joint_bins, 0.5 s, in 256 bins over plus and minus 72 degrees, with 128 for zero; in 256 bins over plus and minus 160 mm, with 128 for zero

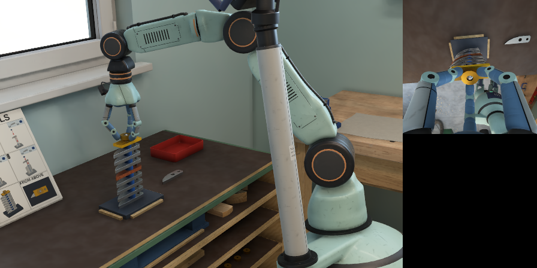R joints -35 20 73 -6 79 148, 437 294 230, -1 0 -100, -37 -93 0, 31, tips 0 -24 146, 20 12 146, -21 12 146. Torso joints 161. Base. Camera -809 1021 707, 74 -59 -32, -63 -77 -4

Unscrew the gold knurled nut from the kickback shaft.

128 128 128 128 128 111 22 128 136 125 118 122 123 139 122 123 128 128 128 128
